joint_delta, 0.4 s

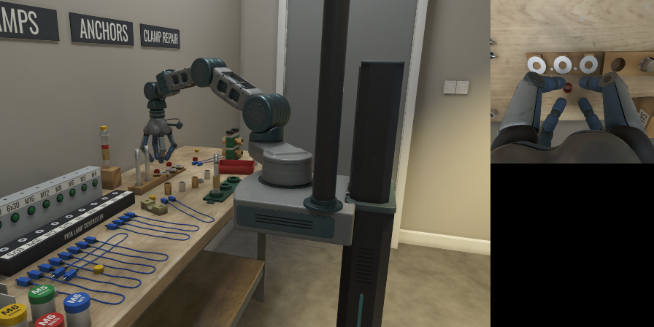R joints 54 -34 57 55 -1 68 -64, 641 -314 71, -1 1 -100, 72 70 0, 40, tips 0 -29 157, 30 0 157, 0 30 157, -29 0 157. Torso joints 585. Base. Camera -147 1024 452, 29 -92 -26, -95 -31 1

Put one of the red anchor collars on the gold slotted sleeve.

R450566576413503505480501i500500500m500500500r500500500 B500500500
